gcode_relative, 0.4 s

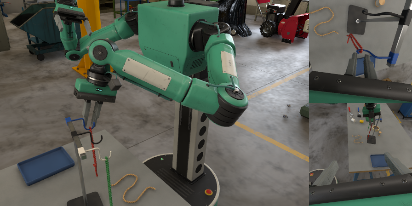R 472 -158 1282, 22 82 -53, 96 -8 28, 110. L 662 242 1112, 34 1 -94, 90 -27 33, 16. Camera 967 862 1530, -59 -65 -47, -74 67 1

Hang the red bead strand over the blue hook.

T2 G91 G1 X-9.2 Y-2.8 Z11.1 A0.0 B0.1 C0.0 S23.2
